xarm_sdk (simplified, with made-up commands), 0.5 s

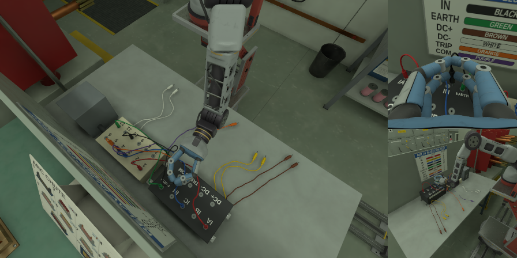R 790 373 217, 98 14 -13, 16 -98 14, 0, tips 18 -6 143, 18 4 142, -18 9 144, -18 -12 145. Base. Camera 862 500 830, -36 -28 -89, -64 77 1
arm.set_servo_cartesian([790.4, 373.0, 216.8, 133.1, -78.7, 55.4])
arm.set_gripper_position(0)
arm.move_thumb(18.4, -6.0, 142.5)
arm.move_index(18.4, 3.8, 142.2)
arm.move_middle(-18.4, 9.1, 144.1)
arm.move_ring(-18.4, -11.6, 144.6)
base.move(0.0, 0.0, 0.0)

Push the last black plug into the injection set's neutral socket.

arm.set_servo_cartesian([817.3, 382.4, 188.2, -7.2, -89.8, 187.7])
arm.move_thumb(18.3, 18.0, 126.8)
arm.move_index(18.4, -30.8, 114.6)
arm.move_middle(-18.4, -32.0, 112.9)
arm.move_ring(-18.4, 30.8, 113.7)
